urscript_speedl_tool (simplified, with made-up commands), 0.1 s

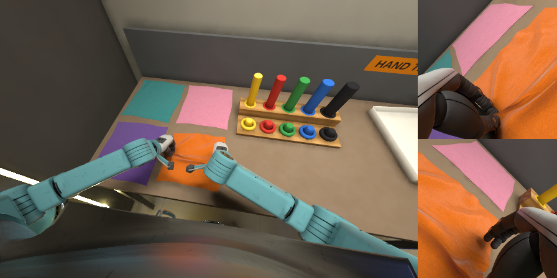R 35 577 266, 0 100 0, 20 0 98, 71, tips 15 3 125, 21 90 126, 4 88 125. L -161 597 312, 0 100 1, -20 1 -98, 0, tips 18 -47 122, 21 -59 126, 5 -46 122. Base. Head 9 57. Camera 1413, 0 84 54, 100 0 0

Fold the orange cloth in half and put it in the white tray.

right: speedl(in_tool([0.002, 0.031, 0.004, 0.00, 0.00, 0.00]), a=5)
right: rq_move(101)
right: set_thumb([0.000, 0.032, 0.004])
right: set_index([0.000, 0.000, 0.000])
right: set_middle([0.000, -0.012, 0.000])
left: speedl(in_tool([0.000, 0.000, 0.000, 0.00, 0.00, 0.00]), a=5)
left: rq_move(255)
left: set_thumb([0.000, 0.000, 0.000])
left: set_index([0.000, 0.000, 0.000])
left: set_middle([0.000, 0.000, 0.000])
set_base([0.000, 0.000, 0.00])
set_head([0.00, 0.00])
